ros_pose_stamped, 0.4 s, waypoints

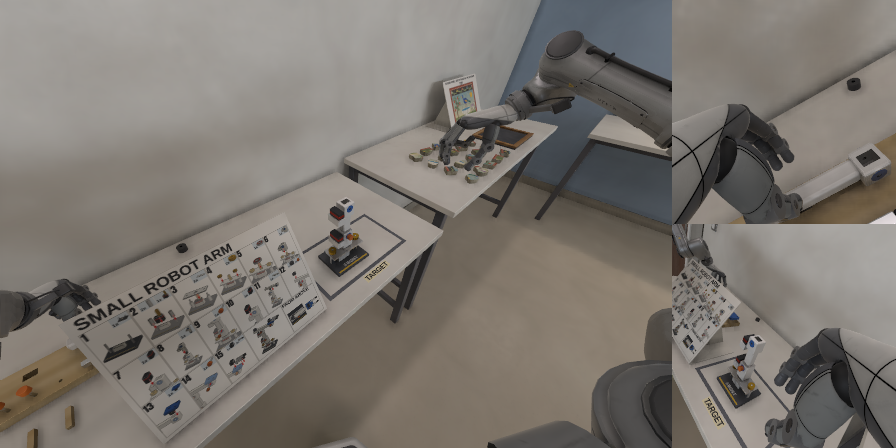R 621 -432 351, -9 25 -96, 50 85 18, 38, tips 14 23 134, 25 78 135, 7 77 136, -11 43 72. L 533 482 111, 10 -12 -99, -86 -51 -3, 36, tips 14 -25 134, 26 -77 136, 7 -77 135, -11 -43 71. Base. Camera 137 -17 633, 74 -15 -66, -20 -98 0
right_pose: {position: {x: 0.6213, y: -0.4315, z: 0.3515}, orientation: {x: -0.249, y: -0.959, z: -0.112, w: 0.079}}
right_gripper: {position: 0.0379}
right_thumb: {thumb_x: 0.0141, thumb_y: 0.0234, thumb_z: 0.1338}
right_index: {index_x: 0.0255, index_y: 0.0777, index_z: 0.1353}
right_middle: {middle_x: 0.0070, middle_y: 0.0774, middle_z: 0.1355}
right_ring: {ring_x: -0.0106, ring_y: 0.0430, ring_z: 0.0716}
left_pose: {position: {x: 0.5326, y: 0.4818, z: 0.1105}, orientation: {x: 0.865, y: -0.496, z: 0.074, w: 0.025}}
left_gripper: {position: 0.0355}
left_thumb: {thumb_x: 0.0144, thumb_y: -0.0249, thumb_z: 0.1338}
left_index: {index_x: 0.0256, index_y: -0.0767, index_z: 0.1357}
left_middle: {middle_x: 0.0068, middle_y: -0.0766, middle_z: 0.1351}
left_ring: {ring_x: -0.0106, ring_y: -0.0434, ring_z: 0.0712}
base: {forward: 0.0000, left: 0.0000, turn_left: 0.000}

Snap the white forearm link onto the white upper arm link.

right_pose: {position: {x: 0.6212, y: -0.4317, z: 0.3515}, orientation: {x: -0.249, y: -0.959, z: -0.113, w: 0.079}}
right_gripper: {position: 0.0378}
right_thumb: {thumb_x: 0.0142, thumb_y: 0.0232, thumb_z: 0.1338}
right_middle: {middle_x: 0.0070, middle_y: 0.0782, middle_z: 0.1355}
right_ring: {ring_x: -0.0106, ring_y: 0.0430, ring_z: 0.0708}
left_pose: {position: {x: 0.5335, y: 0.4834, z: 0.0589}, orientation: {x: 0.865, y: -0.496, z: 0.074, w: 0.025}}
left_gripper: {position: 0.0354}
left_thumb: {thumb_x: 0.0147, thumb_y: -0.0247, thumb_z: 0.1338}
left_index: {index_x: 0.0257, index_y: -0.0765, index_z: 0.1362}
left_middle: {middle_x: 0.0068, middle_y: -0.0768, middle_z: 0.1351}
left_ring: {ring_x: -0.0106, ring_y: -0.0435, ring_z: 0.0709}
